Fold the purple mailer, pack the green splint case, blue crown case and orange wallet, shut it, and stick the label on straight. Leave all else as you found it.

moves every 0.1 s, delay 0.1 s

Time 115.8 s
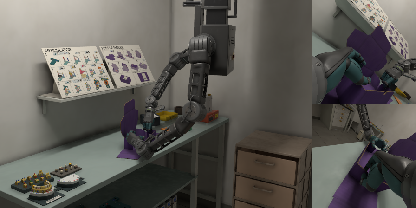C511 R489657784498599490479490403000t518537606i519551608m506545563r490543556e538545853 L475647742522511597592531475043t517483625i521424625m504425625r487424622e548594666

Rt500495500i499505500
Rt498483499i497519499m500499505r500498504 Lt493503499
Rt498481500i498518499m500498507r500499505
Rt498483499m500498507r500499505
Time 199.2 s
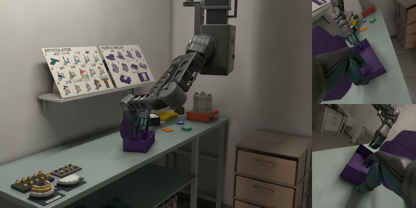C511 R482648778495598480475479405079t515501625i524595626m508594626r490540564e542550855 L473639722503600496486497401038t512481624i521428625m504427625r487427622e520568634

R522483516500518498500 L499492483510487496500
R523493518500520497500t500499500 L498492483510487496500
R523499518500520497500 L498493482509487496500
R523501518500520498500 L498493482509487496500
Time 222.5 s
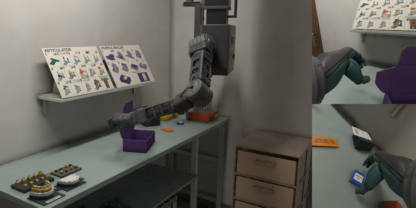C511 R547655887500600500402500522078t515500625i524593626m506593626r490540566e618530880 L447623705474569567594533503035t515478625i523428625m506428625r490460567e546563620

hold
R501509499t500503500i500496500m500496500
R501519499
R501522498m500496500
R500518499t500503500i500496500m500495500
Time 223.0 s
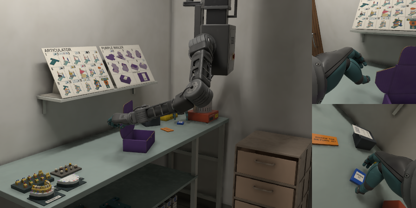C511 R547658887500600500402500522073t515502625i524590626m506590626r490540566e618533879 L447623705474569567595533503035t515478625i523428625m506428625r490460567e546563620

R500511501i500496500m500495500
R500507500t500503500i500496500m500495500
Rt500503500i500496500m500495500
Ri500496500m500495500
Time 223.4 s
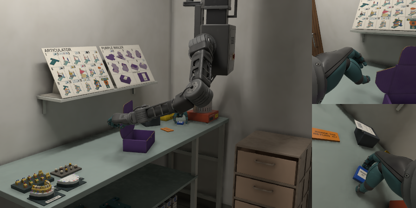C511 R547663886500600500402500522065t515505625i523585626m506585626r490540566e619539877 L447623705474569567595533503035t515478625i523428625m506428625r490460567e546563620

Rt500503500i500496500m500494500
Rt500503500i500495500m500494500
Rt500503500i500495500m500494500
Rt500503500i500495500m500494500
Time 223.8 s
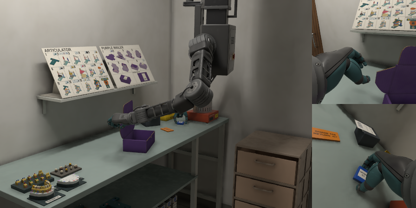C511 R547664886500600500402500522056t515508625i523580626m506578626r490540566e619539877 L447623705474569567594533503035t515478625i523428625m506428625r490460567e546563620

Rt500504500i500494500m500494500
Rt500504500i500494500m500494500
Rt500499500i500494500m500499500
Rt500501500i500499500m500498499
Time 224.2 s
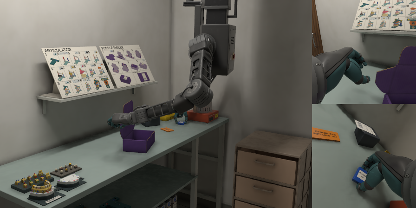C511 R547664886500600500402500522048t515510625i523574626m506572626r490540566e619539877 L447623705474569567594533503035t515478625i523428625m506428625r490460567e546563620

Rt500509499i500497499m500495498r500500499
Rt501517498i500495498m500493497r500500497
Rt501520497i499492498m500491497
Rr500500497
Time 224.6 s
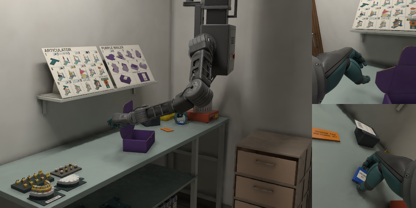C511 R547664886500600500402500522046t515511624i524572625m506571626r490540565e619539877 L447623705474569567595533503035t515478625i523428625m506428625r490460567e546563620

Rt501519497i499490498m500489497r500500497
hold
Rt501519498r500500497
hold
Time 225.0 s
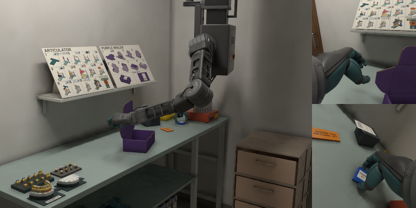C511 R547664886500600500402500522045t515512624i524572625m507571625r490540561e619539877 L447623705474569567594533503035t515478625i523428625m506428625r490460567e546563620

R500499500r500501497
R500496500
R500491501
R500482501m499490497r500501498
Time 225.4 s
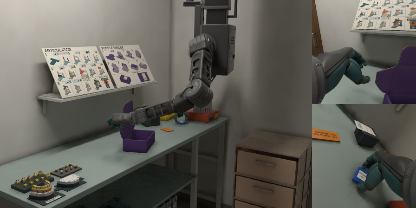C511 R547663886500600500402500522045t515511624i524571625m507571625r490541558e619539877 L447623705474569567594533503035t515478625i523428625m506428625r490460567e546563620

R499473498
R493463487
R485459474
R479463462
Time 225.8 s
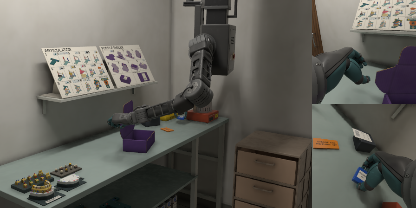C511 R545651883500600500402500522045t515511624i524571625m506571625r490542556e618528880 L448623705474569567595533503035t515478625i523428625m506428625r490460567e546563620

R476472455
R474484450
R471493448
R470498447
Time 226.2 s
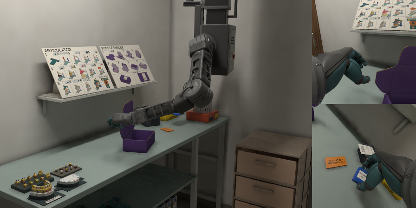C511 R536641865500600500402500522045t515511624i524571625m506571625r490542556e616524881 L447623705474569567594533503035t515478625i523428625m506428625r490460567e546563620

R470498447
R471498447
R471498447
R470499448e482546485
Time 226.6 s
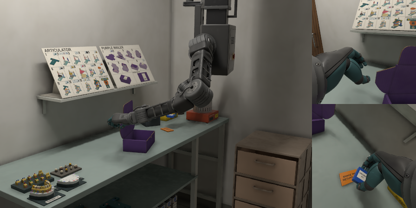C511 R524640844500600500402500522045t515511624i524571625m506571625r490542556e614539878 L447623705474569567594533503035t515478625i523428625m506428625r490460567e546563620

R470498448e478546482
R470498448e475546478
R471498447e474545474
R471499447e471543471
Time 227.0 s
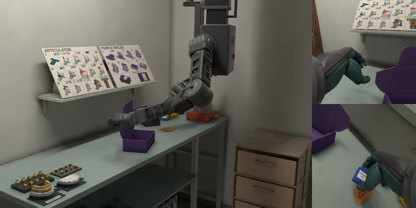C511 R512640823501600500402501522045t515511624i524571625m506571625r490542556e606558871 L447623705474569567594533503035t515478625i523428625m506428625r490460567e546563620

R470498448
R470498448
R470498447
R471499447e464528461
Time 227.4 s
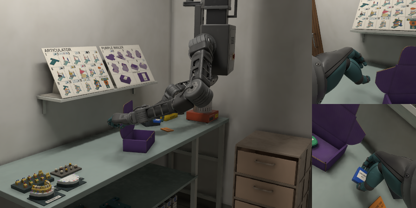C511 R500639802501600500402501522045t515511624i524571625m506571625r490542556e594574858 L447623705474569567594533503035t515478625i523428625m506428625r490460567e546563620

R471499448e463523460
R471499448501499501500e463519459
R471500448e465516456
R471502448e466512455
